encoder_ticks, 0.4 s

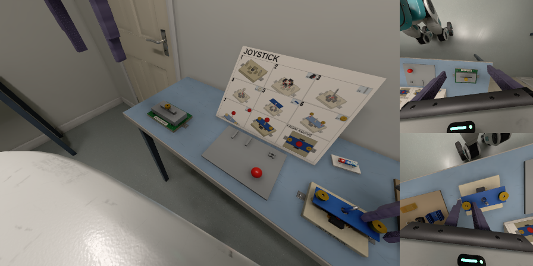R joints 94 72 -90 122 93 -92 85, 371 -314 64, 0 0 -100, 57 82 0, 33. L joints 2 135 13 92 136 -99 11, 355 415 329, 0 0 -100, 0 100 0, 128. Torso joints 329. Base. Camera 140 35 445, 59 30 -75, 45 -89 0
3113,2870,1022,3438,3103,999,3012,33,2066,3585,2195,3096,3600,921,2172,128,329,0,0,2048

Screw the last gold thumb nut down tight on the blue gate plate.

3099,2869,1041,3436,3103,993,2429,33,2066,3586,2196,3095,3600,920,2172,128,328,0,0,2048
